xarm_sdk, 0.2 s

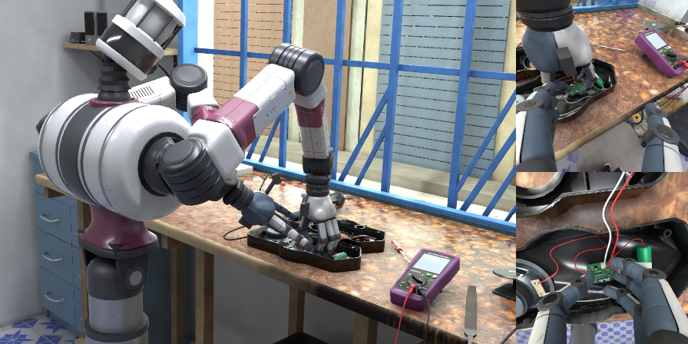R 537 -155 1004, 0 -2 -100, -2 -100 2, 28, tips 0 -20 144, 23 19 146, 0 25 147, -23 8 143. L 427 -173 1079, 70 -42 -57, -51 -86 0, 126, tips 0 76 145, 23 -74 147, 0 -74 147, -23 -74 147. Camera -713 -1167 1591, 69 68 -23, 71 -71 2
right.set_servo_cartesian([536.7, -155.5, 1004.1, 178.8, -0.1, -1.3])
right.set_gripper_position(186)
right.move_thumb(0.0, -19.8, 144.1)
right.move_index(23.0, 18.9, 145.9)
right.move_middle(0.0, 25.4, 147.0)
right.move_ring(-23.0, 8.1, 142.8)
left.set_servo_cartesian([427.1, -172.7, 1079.0, 179.7, -55.0, -30.5])
left.set_gripper_position(850)
left.move_thumb(0.0, 75.7, 144.9)
left.move_index(23.0, -74.1, 146.5)
left.move_middle(0.0, -74.1, 146.5)
left.move_ring(-23.0, -74.1, 146.5)

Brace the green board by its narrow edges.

right.set_servo_cartesian([536.3, -156.0, 1002.8, 179.0, 0.0, -1.4])
right.set_gripper_position(88)
right.move_thumb(0.0, -6.2, 138.1)
right.move_index(23.0, 13.0, 143.9)
right.move_middle(0.0, 12.5, 144.0)
right.move_ring(-23.0, 12.1, 143.8)
left.set_servo_cartesian([427.2, -172.7, 1079.1, 179.8, -55.0, -30.6])
